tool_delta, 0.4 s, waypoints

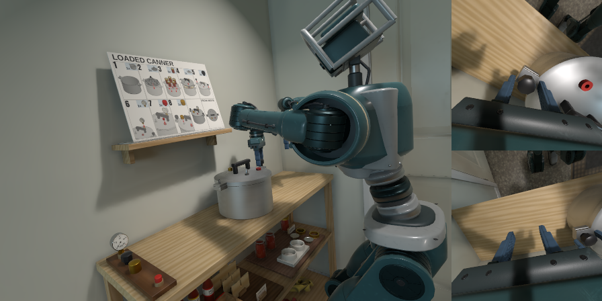R 304 163 1153, 1 100 0, -67 0 -74, 50. L 139 216 1092, 1 100 -2, -38 -1 -92, 46. Base. Camera 397, -2 13 99, 99 12 0

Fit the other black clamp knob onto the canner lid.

R500500500 L499534446500500500504 B500500500
